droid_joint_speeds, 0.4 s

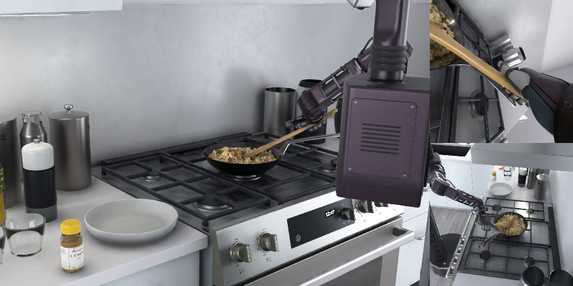R joints 13 110 -51 108 37 -69 101, 278 -630 128, -23 -38 -90, 37 -88 28, 0, tips 55 81 67, 19 39 58, 4 39 55, -10 37 51, -24 40 48. Torso joints 778. Camera -8 1107 580, 32 -91 -26, -94 -34 2

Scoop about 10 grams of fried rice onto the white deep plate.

[0.03, -0.11, -0.05, -0.04, -0.12, 0.08, 0.19, 1.00, 0.000, 0.000, 0.000, 0.000, 0.000, 0.000, 0.000, 0.000, 0.000, 0.000, 0.000, 0.000, 0.000, 0.000, 0.000, 0.000]
